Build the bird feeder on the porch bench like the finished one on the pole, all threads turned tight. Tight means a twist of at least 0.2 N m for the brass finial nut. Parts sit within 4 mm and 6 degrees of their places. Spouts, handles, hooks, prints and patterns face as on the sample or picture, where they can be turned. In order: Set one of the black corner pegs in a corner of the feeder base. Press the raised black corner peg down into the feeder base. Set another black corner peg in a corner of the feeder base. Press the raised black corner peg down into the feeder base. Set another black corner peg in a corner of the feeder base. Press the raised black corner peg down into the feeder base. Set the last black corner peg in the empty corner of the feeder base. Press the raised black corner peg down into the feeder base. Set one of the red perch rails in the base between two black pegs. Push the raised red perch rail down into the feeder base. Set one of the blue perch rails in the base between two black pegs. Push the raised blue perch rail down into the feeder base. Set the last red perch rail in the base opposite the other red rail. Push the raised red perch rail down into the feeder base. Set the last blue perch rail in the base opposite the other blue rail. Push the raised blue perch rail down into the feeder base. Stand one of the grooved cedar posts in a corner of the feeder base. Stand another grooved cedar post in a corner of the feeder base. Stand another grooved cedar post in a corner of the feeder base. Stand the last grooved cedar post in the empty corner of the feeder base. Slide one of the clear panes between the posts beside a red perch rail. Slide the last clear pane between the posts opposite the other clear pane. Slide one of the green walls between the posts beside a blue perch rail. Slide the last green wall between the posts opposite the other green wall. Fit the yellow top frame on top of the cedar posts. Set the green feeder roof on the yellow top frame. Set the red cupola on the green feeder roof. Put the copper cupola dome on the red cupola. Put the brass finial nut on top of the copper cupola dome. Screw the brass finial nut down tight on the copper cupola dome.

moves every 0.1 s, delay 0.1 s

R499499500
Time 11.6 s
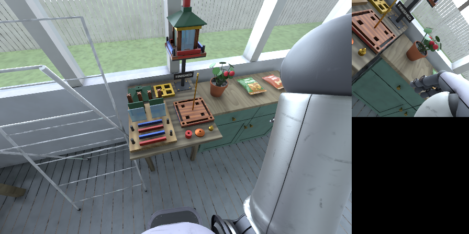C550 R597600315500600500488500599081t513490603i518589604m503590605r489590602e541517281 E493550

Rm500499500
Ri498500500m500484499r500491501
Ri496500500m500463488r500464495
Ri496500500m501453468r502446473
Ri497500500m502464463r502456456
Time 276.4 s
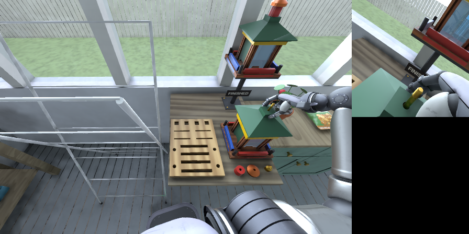C551 R593599336465594503498497600038t512514604i520565605m505565605r492536546e602598249 E485551

R499509500
R499506500
R499505499
R499504499
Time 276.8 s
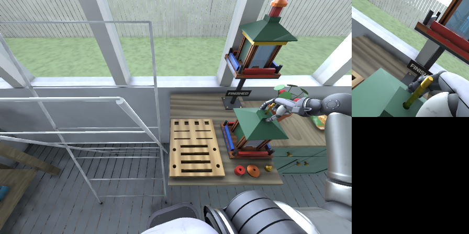C551 R593603336465594502497497600038t512514604i520565605m505565605r492536546e601599247 E485551

R499504500
hold
hold
hold
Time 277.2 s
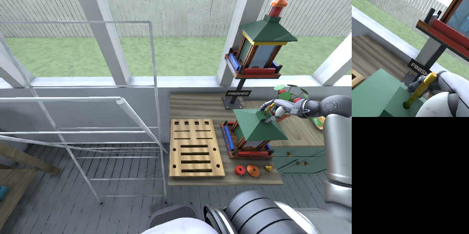C551 R593605336465594502497496600038t512514604i520565605m505565605r492536546e601600247 E485551

R499500500
Rt502521495i499488498m500492499
Rt501507499i500496500m500497500
Rt500499500i500501500m500501500
Rt500498500i500502500m500502500
Rt500497500i500503500m500503500
R499499499t500496500i500504500m500504500
Rt500491500i500508500m500508500r500499504
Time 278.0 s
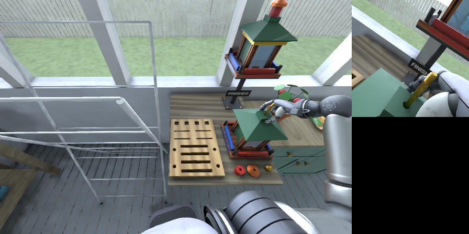C551 R593605336465594502497497600045t512511604i520568606m505568605r492536546e601600247 E485551

Rt500493500i500505500m500505500r500499505
Rt500496500r500500506
Rr500499505
R499498500r500499504
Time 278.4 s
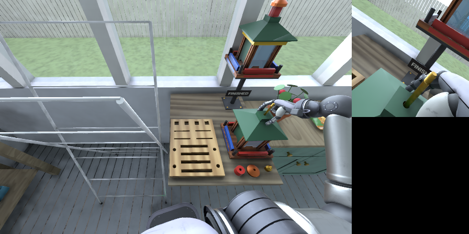C551 R593605336465594502497497600057t512504605i520574606m505574605r492535552e601600247 E485551

R499493500
R499486501
R501475502
R502464503500499499500
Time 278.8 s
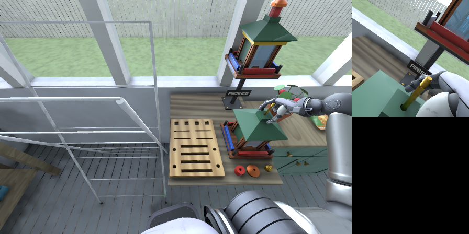C551 R593602336465594502497497600057t512504605i520574606m505574605r492534555e601599247 E485551

R500456502501496498500
R495453499501493497500
R481455491502490497500
R468462483502488496500t500503500i500498500m500498500
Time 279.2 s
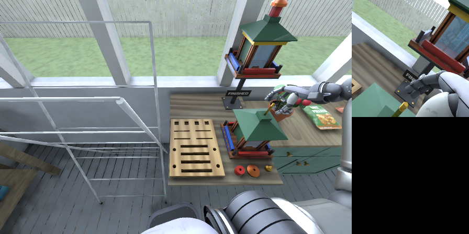C551 R593587336467595501492496600057t512504605i520574606m505574605r492534555e603592252 E485551

R460477475502488496500t501506500m500497500e499503502
R459494471502488496500t500502500m500498500e497513495
R465514469501488496500t500507500i500497500m500496500e495524486
R472529469501488496500t500499500i500499500m500500499
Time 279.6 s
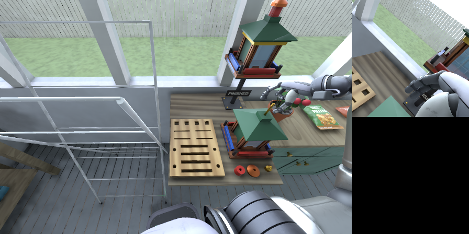C551 R580580327472596500477494597051t513508605i520572606m505572605r492534555e603591254 E485551

R480535473501489497500m500501500
R486533479501491498500
R491526486
R494518491
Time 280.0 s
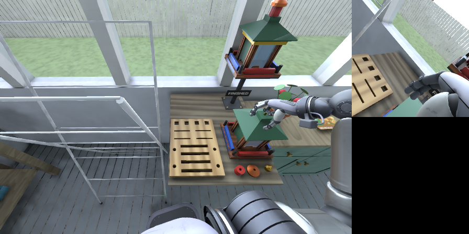C551 R574591318476597498465493593051t513507605i520571606m505572605r492534555e600601246 E485551

R497510496500499500500
hold
R499500500
hold
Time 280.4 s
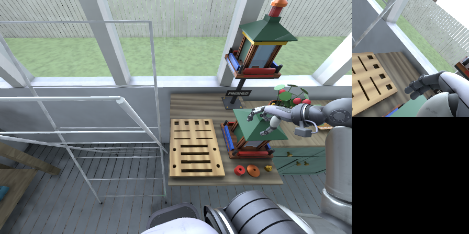C551 R573595316476597498463493593052t513507605i520571606m505572605r492534555e599604242 E485551

hold
B499498500
B495492500
B488483500
B481473500
